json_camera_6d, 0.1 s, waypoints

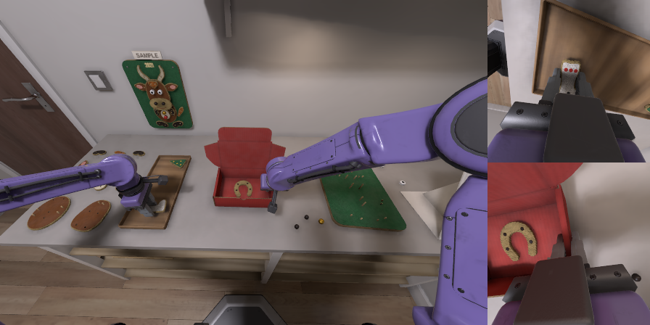R 106 100 641, 1 33 94, 100 2 -2, 13. L -335 165 583, 0 70 71, -11 -70 70, 30. Base. Head 0 45. Camera 562, 0 -71 -71
{"right": {"position": [0.106, 0.100, 0.641], "rotation": [0.029, -0.943, 0.331, 0.999, 0.024, -0.021], "gripper": 0.013}, "left": {"position": [-0.335, 0.165, 0.583], "rotation": [-0.994, 0.078, -0.076, -0.109, -0.705, 0.701], "gripper": 0.030}, "base": [0.000, 0.000, 0.000], "head": [0.000, 0.786]}

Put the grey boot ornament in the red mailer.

{"right": {"position": [0.107, 0.101, 0.643], "rotation": [0.029, -0.943, 0.333, 1.000, 0.023, -0.020], "gripper": 0.000}, "left": {"position": [-0.326, 0.125, 0.555], "rotation": [-0.994, 0.076, -0.078, -0.109, -0.701, 0.705], "gripper": 0.028}, "base": [0.000, 0.000, -0.001], "head": [0.005, 0.785]}
